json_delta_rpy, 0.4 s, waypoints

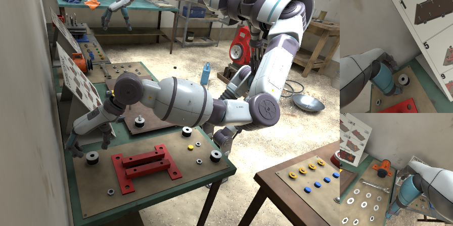R 626 -466 258, 0 0 -100, 99 -15 0, 119, tips 21 -14 152, 30 130 154, 6 130 155. L 923 301 76, 0 0 -100, -100 1 0, 57, tips 21 -19 153, 33 -96 154, 9 -97 154. Base. Camera 979 856 608, -42 -70 -57, -89 44 12

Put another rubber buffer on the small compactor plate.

{"right": {"position": {"x": 0.3, "y": -0.1, "z": -0.2}, "thumb": {"thumb_x": -0.1, "thumb_y": 0.1, "thumb_z": 0.0}, "index": {"index_x": 0.0, "index_y": -0.1, "index_z": 0.0}, "middle": {"middle_x": -0.1, "middle_y": 0.0, "middle_z": 0.0}}, "left": {"position": {"x": -0.5, "y": -10.9, "z": -44.8}, "thumb": {"thumb_x": 0.0, "thumb_y": -0.1, "thumb_z": 0.0}, "index": {"index_x": 0.0, "index_y": -0.4, "index_z": 0.0}, "middle": {"middle_x": 0.0, "middle_y": 0.2, "middle_z": 0.0}}}
